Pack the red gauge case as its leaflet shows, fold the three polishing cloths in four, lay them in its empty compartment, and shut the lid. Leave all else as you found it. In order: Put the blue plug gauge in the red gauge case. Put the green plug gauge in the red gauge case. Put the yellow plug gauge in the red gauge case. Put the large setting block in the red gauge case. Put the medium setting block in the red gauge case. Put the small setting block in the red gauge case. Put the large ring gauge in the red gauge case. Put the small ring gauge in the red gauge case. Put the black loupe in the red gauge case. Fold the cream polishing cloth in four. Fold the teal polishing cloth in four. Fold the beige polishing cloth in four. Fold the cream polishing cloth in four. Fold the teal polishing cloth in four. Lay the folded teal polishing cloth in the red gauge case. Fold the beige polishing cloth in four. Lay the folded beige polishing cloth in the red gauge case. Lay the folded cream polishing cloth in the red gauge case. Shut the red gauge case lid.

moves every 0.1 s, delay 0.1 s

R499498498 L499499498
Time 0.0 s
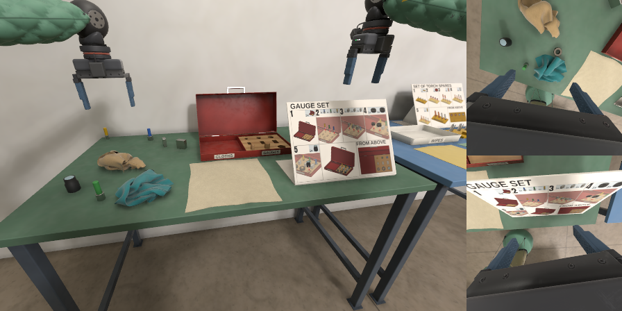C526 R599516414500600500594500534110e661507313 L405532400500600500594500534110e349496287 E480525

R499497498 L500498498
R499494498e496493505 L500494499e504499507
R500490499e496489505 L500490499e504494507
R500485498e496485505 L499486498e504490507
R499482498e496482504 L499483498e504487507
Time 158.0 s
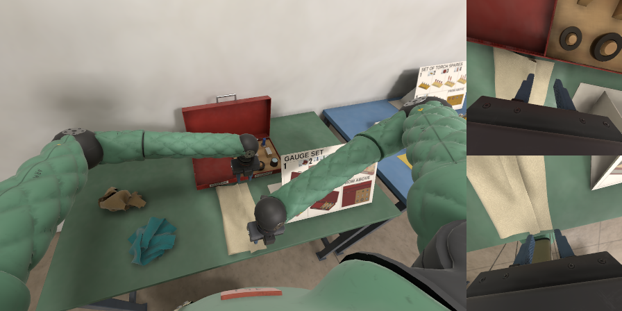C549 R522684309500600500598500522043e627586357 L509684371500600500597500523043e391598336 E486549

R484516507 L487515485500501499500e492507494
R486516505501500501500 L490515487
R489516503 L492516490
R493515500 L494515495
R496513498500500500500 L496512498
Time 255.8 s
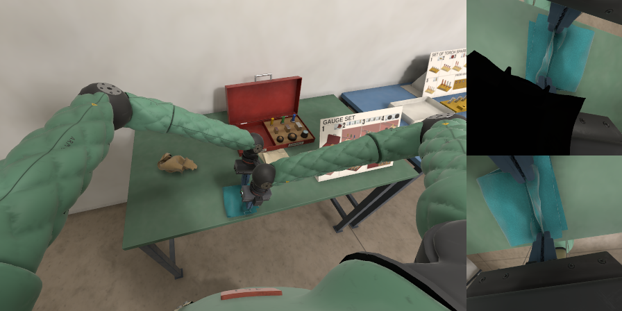C549 R514693345480598496597520516003e640591344 L510692369486594468404479483002e417572349 E486549

hold
hold
hold
Re498497503 L499499499
R498498498
hold
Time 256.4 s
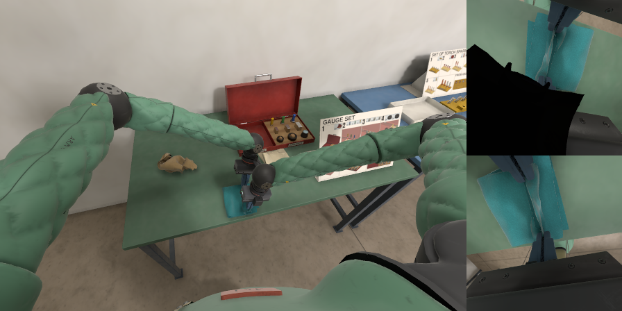C549 R514693345480598496597520516003e640590345 L510692369486594468404479483002e417572349 E486549

hold
hold
R501499499500500501500 L500499500500500501500
R503499501500500502500 L502499501e514504502
R506499502500500502500 L504499501499501502500e515505501
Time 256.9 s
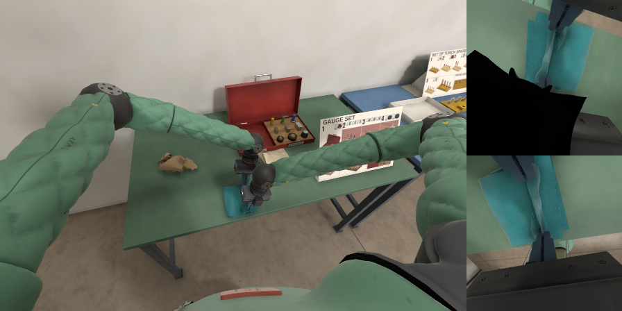C549 R514693345479598496596521516003e641590344 L510693370485593468404479483002e419571349 E486549

R508499503500500503500 L505498502499501502500e516507501
R507501502 L505500502500500502500
R505502502500500502500 L504501502
R504503501 L502503501500500501500
R503503501 L502504501
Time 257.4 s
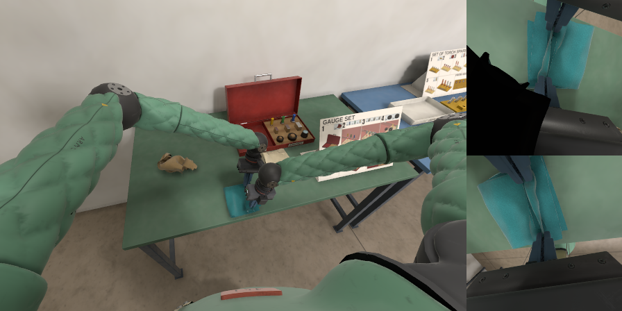C549 R518695347475597496595525517003e645589341 L512694371482593467404476483002e423573350 E486549

R501503500 L501503500
R501502500 L501501500
hold
L500500499
hold
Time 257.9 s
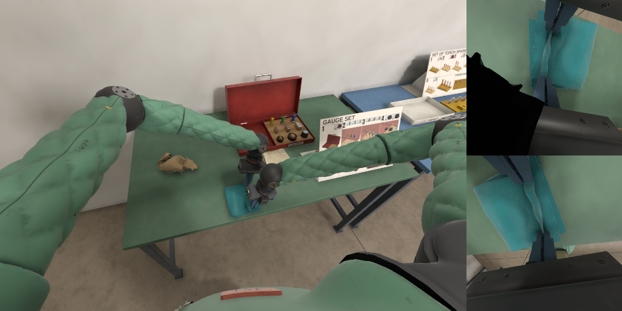C549 R519696347475597496595525516003e645589341 L513695372482593467404475483002e425574350 E486549

hold
L499498499
L499498499500500500510
L499498499500500500505
L500499499500500501508
L500498499500500503500
L501498498500500504510
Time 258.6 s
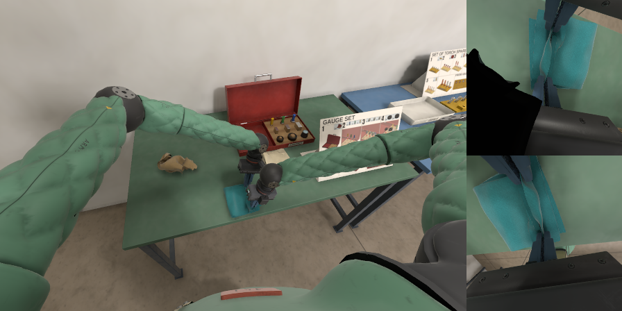C549 R519696347475597496595525516003e645589341 L513695372481592466405474484009e426574350 E486549

L501498499500500503500
L502497500500500503500
L503496500
L505496500
L503494501500500499500
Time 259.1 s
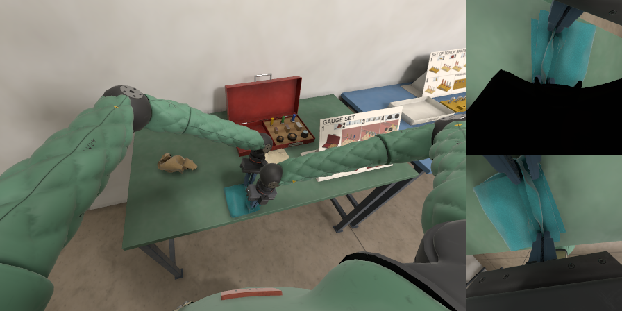C549 R518696347475597496595525516003e645589341 L515695372476591466406469484014e430574350 E486549

L502491501501500496500
L498488500501500493500e489497500
L496485499502500490503
L493484499502498490500
L492486497502495491500
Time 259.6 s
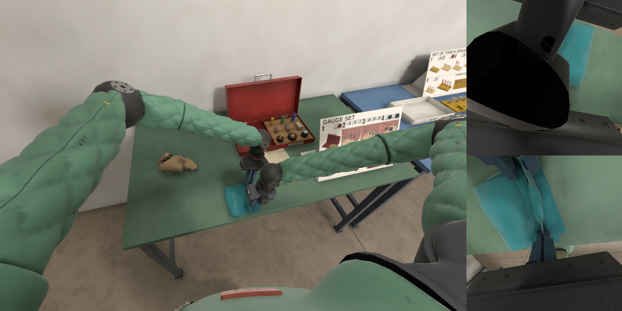C549 R518696347475597496595525516003e645589341 L514689373487594468403481483015e419570350 E486549

L490491494501491494500
L489494492501486496500
L488496491501483496500e476502495
L488496490500483497500
L488496491500484497503
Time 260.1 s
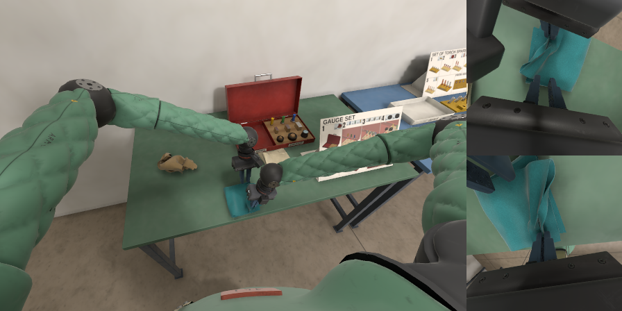C549 R519696347475597496595525516003e645589341 L509685370503595470408491461017e405568347 E486549

L487496491500483497500
L487496491501483497500
L487496491501483497500e477502492
L487496491500483497500e478501492
L487496491500484497500e477501491
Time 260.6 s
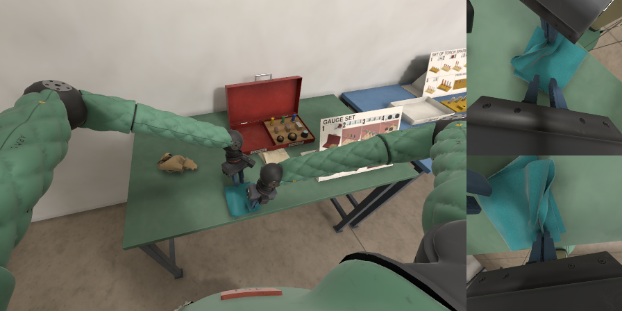C549 R519696347475597496595525516003e646589341 L503684366517595474425495434020e390567343 E486549

L488496491500483497500e478501491
L489496492500483497503
L491499491501484498500
L495502489501484498504
L499504489500483498500
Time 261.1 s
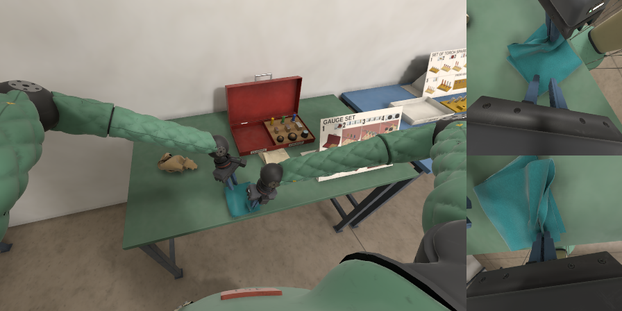C549 R519696348475597496595525516003e646589341 L498683362529594482449499414024e379565338 E486549

L501505489499483498500e495505497
L500505489500483498500
L500504489500483498503
L500505489500483498500
L500505488500483498500
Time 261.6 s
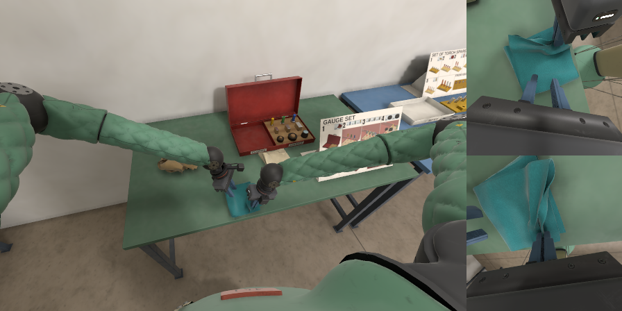C549 R519696348475597496595525516003e646589341 L498687356537593492479500402027e375566336 E486549

L500505488500483498500e494513495
L500505489500483498500e493516494
L500505489500483498500e490522491
L500506489500483498503e488528488
L500506490500485498500e490527488
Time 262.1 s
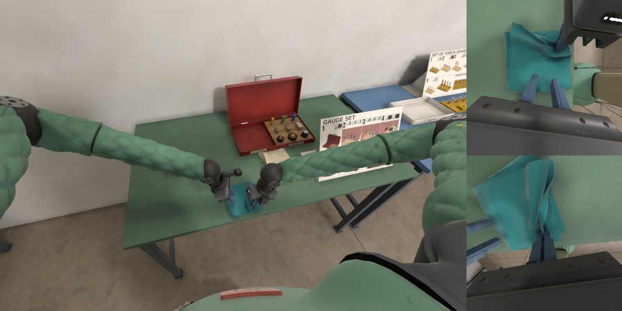C549 R519696348475597496595525516003e646588341 L499690351541591504511500401027e369576331 E486549

L500506492501489499500
L501507494501493499500
L502509495
L501509496
L501506497
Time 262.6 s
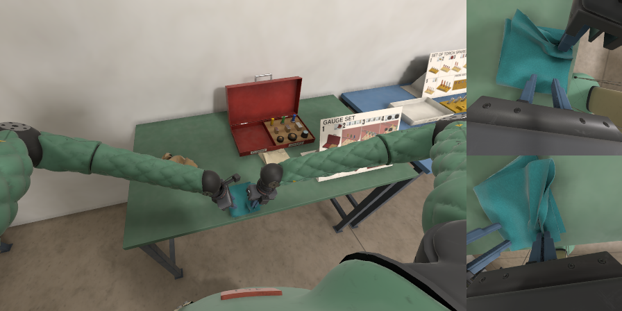C549 R519696348475597496595525516003e646589341 L499695348541590511525500403030e367586327 E486549

L500504498
L499503498
R499499498 L499501499
L499500499
hold
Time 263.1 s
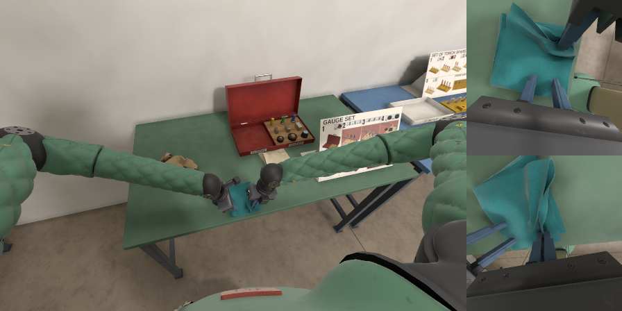C549 R519696348475597496595525516003e646589341 L499697348541590511525500403030e367587327 E486549

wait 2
R500499499
R502499500500500502500
R503499500499500503500
R504499500499500504500
R504499500499499504500
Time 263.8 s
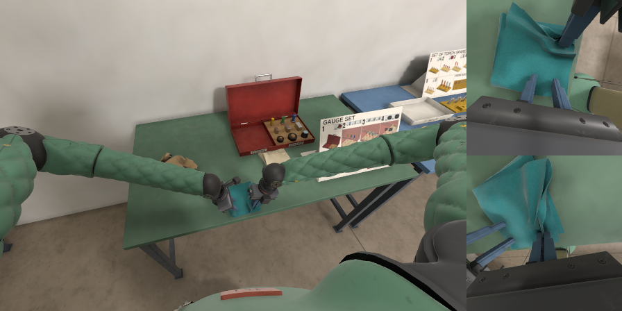C549 R521696348472596495594529516003e649588339 L499697348541590511525500403030e367587327 E486549

R504499500499500504500
R504499500499500504500
R504499500500500504500
R503499499500500504500
R503499499
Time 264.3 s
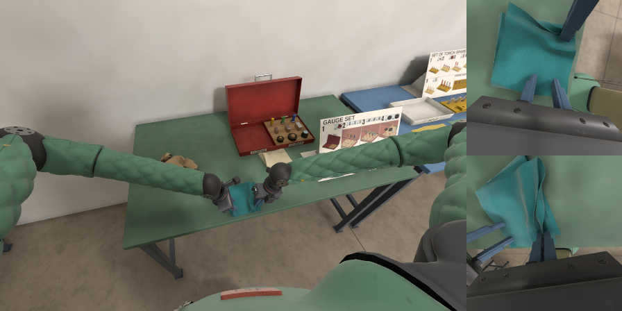C549 R523696349464593494592536516003e653586335 L499697348541590511525500403030e367587327 E486549

R501499499500500501500
hold
hold
R499500499500500499510
R499500498500500498507
R500500498500500498500
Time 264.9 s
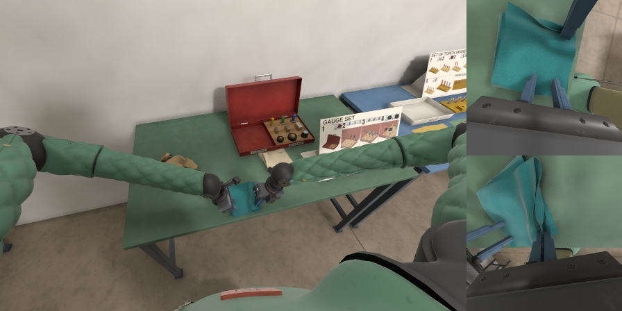C549 R523696349464593494592537516007e653586335 L499697348541590511525500403030e367587327 E486549

R500500499501499497500
R501500499501499495500
R502500499501500493500
R504500499502500491500
R506499500502500491500
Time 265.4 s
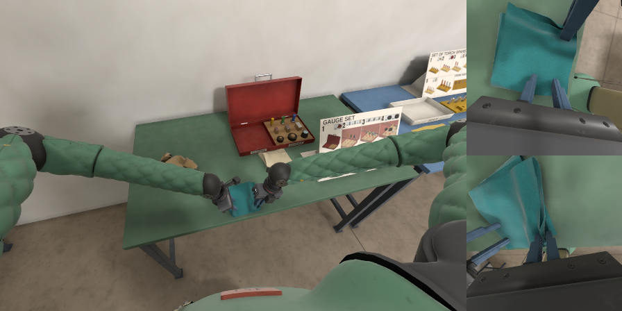C549 R524697349472596495595528517009e650587337 L499697348541590511525500403030e367587327 E486549

R507499500502500491503
R507499501501500492500
R508499501501500495500
R509499500501500496500
R510499500501500496500e499496503
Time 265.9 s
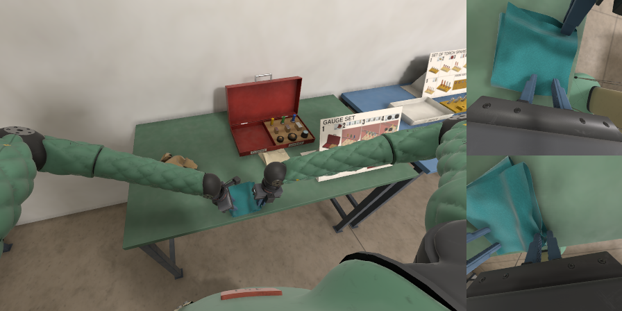C549 R529697350485599497597515517012e649586339 L499697348541590511525500403030e367587327 E486549

R509498501e499496502
R510494502500500498500e503493500
R511489503500500499506
R511483504
R512478504500500501508
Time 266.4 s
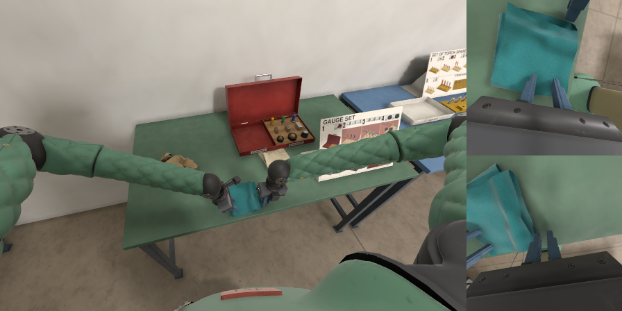C549 R534694352489599498598512517013e653582337 L499697348541590511525500403030e367587327 E486549

R512471506500500502500
R511468506
R507472505
R504478503
R502488501
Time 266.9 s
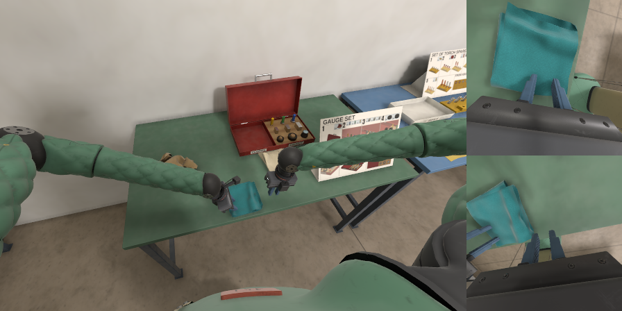C549 R540680355487599498598514517020e660574331 L499697348541590511525500403030e366587327 E486549

R500495500
hold
hold
L500497498
L499493498
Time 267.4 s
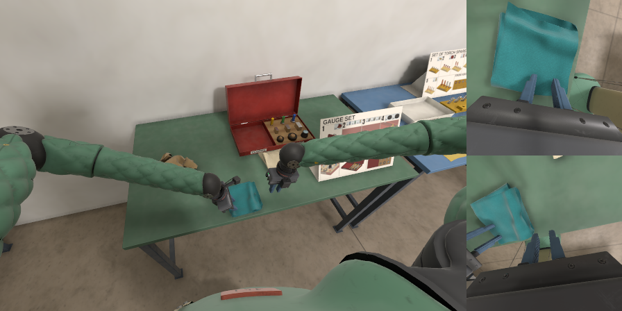C549 R540678356487599497598513517020e660574330 L499697348541590511525500403030e367587327 E486549

L495486500
L490479502499500500500e496477504
L485472505e492469503
L479467508e487465499
L473465511500500501500e483461496
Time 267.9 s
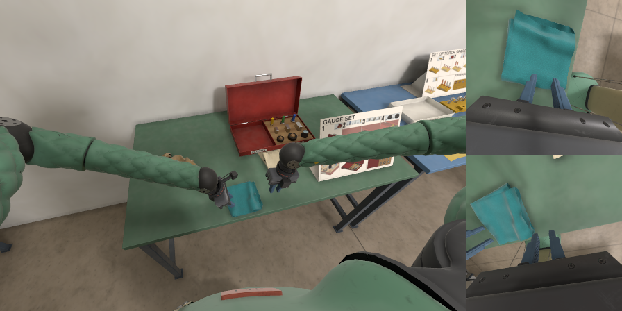C549 R540678355487599497598513517020e660573330 L494687350541591510525499403030e361575326 E486549

L470466513
L466469517500500501500
L464475519500500502500
L462482521499500503500
L459488523499500503500
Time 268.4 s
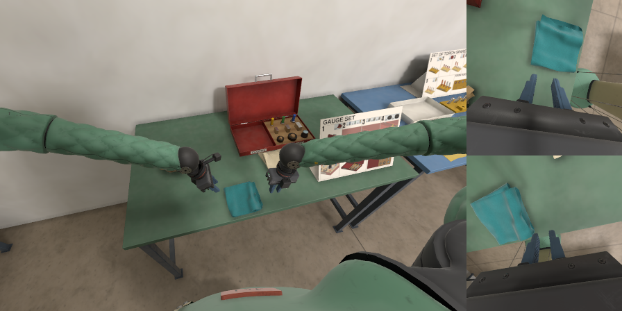C549 R541679356487599498598513517020e660574330 L477672360539592510525500403030e350557321 E486549

L457490525499501504500e488481491
L456492525499500504500e490483491
L458492525499500504500
L456492525499500504500
L455492525499500504500
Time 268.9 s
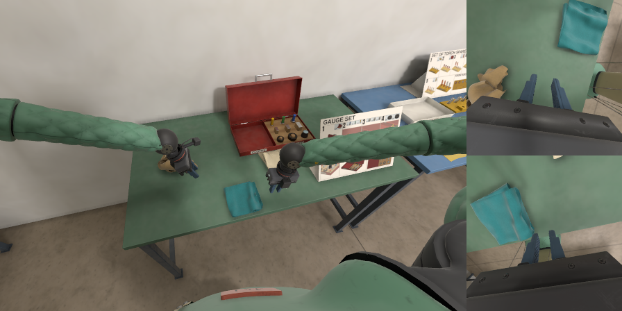C549 R541679355487599498598513517020e661574330 L454667374533594508524500403030e343548313 E486549

L457493524499500504500e492497492
L457492524499500505500e495495495
L457492525499500505500e495498495
L457492525499500504500e497502497
L456493525499500504500e499503499
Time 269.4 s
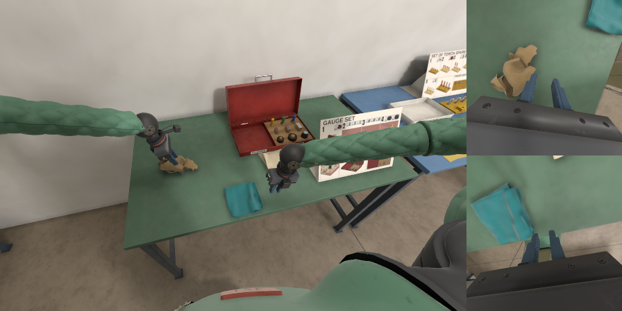C549 R541679355487599498598513517020e661574330 L431665388525597506524499403030e338546308 E486549

L456491525500500504500e500501500
L458492523500500504500
L461492522500500504500
L468493518500500503500
L477496512499500503500
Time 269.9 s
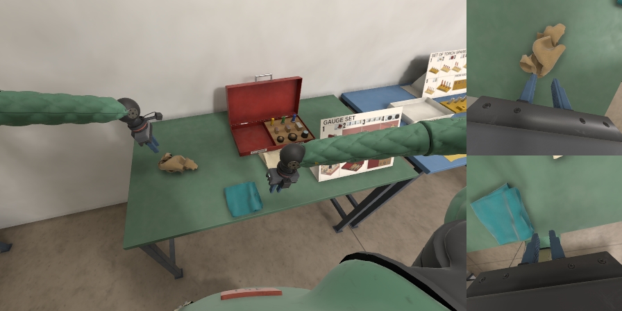C549 R541679355487599498598513517020e661574330 L409661401519598504524500403030e336545306 E486549

L485497507
L493497503e506503507
Le506502507
hold
hold
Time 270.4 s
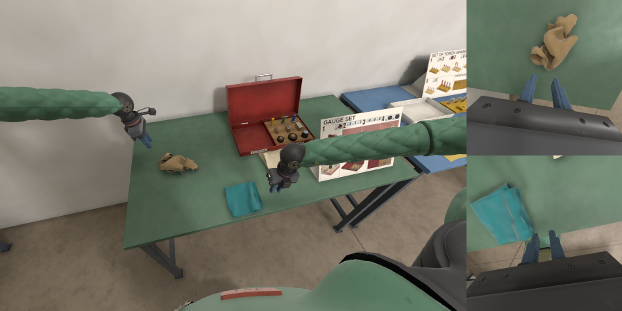C549 R541679355487599498598513517020e661573330 L404660404517599504524499403030e337544306 E486549

hold
hold
R497497501499502501500
R493495503497504502500
R488492506495506502500
R484490509494508503500
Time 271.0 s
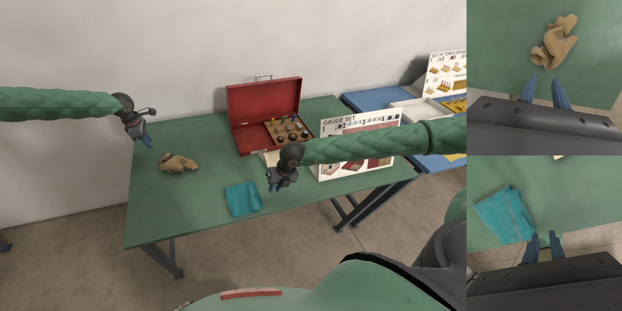C549 R539678357485599495598516513020e660574331 L404660404517599504524499403030e337544306 E486549

R480488512493511504500
R476487514491513504500
R474486514490513504500e481502521
R474486515490513505500e481501520
R473489514490513505500
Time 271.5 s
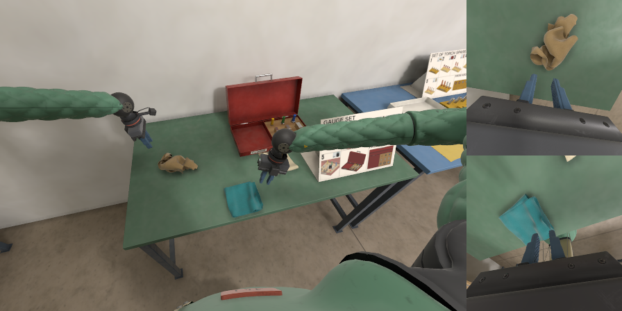C549 R528671364476596484597523489020e653574339 L404660404517599504524499403030e337544306 E486549

R472492513491514505500
R470497512491514504500
R469500512491513504500
R467503511491513505500
R467505510491513505500
